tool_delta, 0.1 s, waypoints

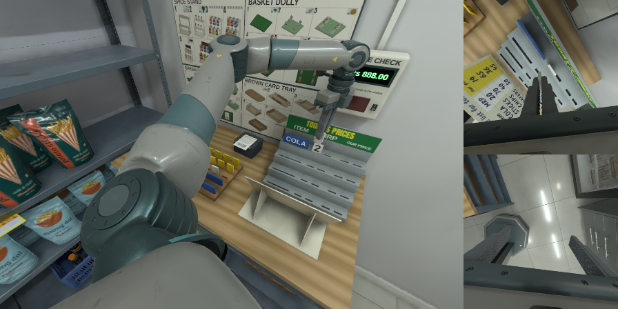R 550 290 -197, 0 100 0, 54 0 -84, 128. L 328 379 557, 0 100 0, 86 1 51, 5. Base. Head 57 41. Camera 640, 0 65 76, 100 0 0

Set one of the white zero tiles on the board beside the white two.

R500499499 L491516497499500483495 B500500500 E499500
